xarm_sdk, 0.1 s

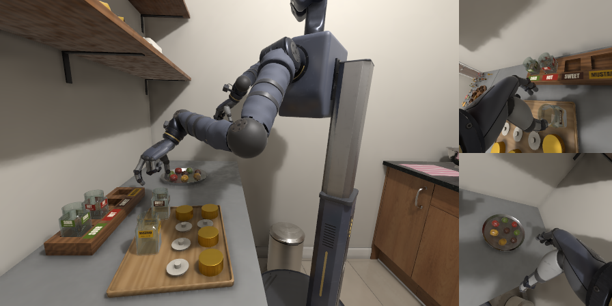R 434 72 305, 0 0 -100, 100 0 0, 96, tips 15 -12 123, 21 106 124, 4 106 125, -13 107 122, -28 104 102. L 361 509 153, 1 0 -100, -21 -98 -1, 68, tips 15 -5 124, 24 -88 126, 6 -88 126, -10 -41 66, -21 -39 59. Base. Camera -249 866 395, 61 -76 -22, -78 -63 2
right.set_servo_cartesian([434.0, 71.9, 305.0, -180.0, 0.0, 90.0])
right.set_gripper_position(850)
right.move_thumb(14.9, -12.0, 123.1)
right.move_index(21.1, 105.6, 124.2)
right.move_middle(3.9, 106.3, 125.3)
right.move_ring(-12.5, 106.7, 121.6)
right.move_little(-28.2, 104.4, 102.2)
left.set_servo_cartesian([361.0, 509.1, 153.0, -179.7, -0.4, -12.2])
left.set_gripper_position(599)
left.move_thumb(14.6, -5.3, 124.4)
left.move_index(24.1, -87.6, 125.5)
left.move_middle(5.9, -88.1, 125.5)
left.move_ring(-9.8, -40.6, 65.6)
left.move_little(-21.0, -38.9, 59.5)
base.move(0.0, 0.0, 0.0)

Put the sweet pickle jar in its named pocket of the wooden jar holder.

right.set_servo_cartesian([434.3, 72.2, 304.9, -180.0, -0.1, 90.0])
left.set_servo_cartesian([353.7, 498.4, 136.9, -180.0, -0.2, -12.3])
left.set_gripper_position(602)
left.move_thumb(14.7, -4.8, 124.4)
left.move_index(24.0, -87.8, 125.5)
left.move_middle(5.8, -88.3, 125.5)
left.move_ring(-9.9, -40.7, 65.7)
left.move_little(-20.7, -38.9, 59.4)
